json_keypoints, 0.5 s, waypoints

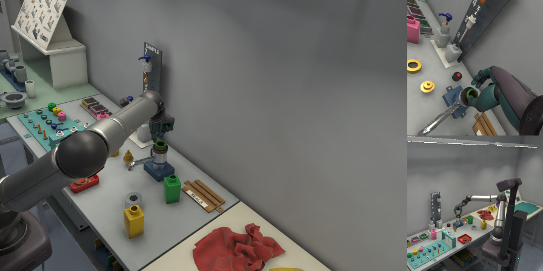R 608 -70 169, 2 1 -100, 94 33 2, 27, tips 16 28 123, 24 70 125, 6 70 124, -10 40 64, -21 39 58. Base. Camera -160 -702 857, 72 41 -55, 56 -82 13
{"arm": {"points": [605.3, -70.7, 288.7, 585.6, -77.7, 168.2, 630.4, -62.0, 169.3], "thumb": [15.6, 27.8, 122.9], "index": [23.5, 70.4, 124.8], "middle": [5.9, 70.0, 124.3], "ring": [-10.0, 40.0, 64.3], "little": [-21.4, 39.2, 57.9]}, "base": [0.0, 0.0, 0.000]}

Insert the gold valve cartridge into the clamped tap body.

{"arm": {"points": [569.5, 20.3, 249.6, 545.4, 5.2, 129.5, 593.8, 36.1, 129.6], "thumb": [15.5, 20.4, 124.5], "index": [23.4, 72.9, 125.1], "middle": [5.6, 73.2, 125.4], "ring": [-9.9, 40.2, 65.8], "little": [-21.2, 39.2, 58.8]}}
